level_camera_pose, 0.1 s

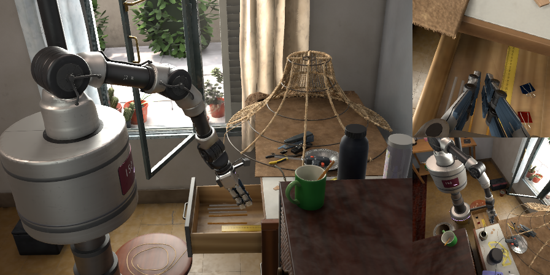R 75 1039 1404, 43 90 -1, -3 0 -100, 11. Camera 1108, -3 47 88, 100 7 0
R519760601543590499497500400011

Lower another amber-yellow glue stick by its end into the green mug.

R519761601543590499496500400011
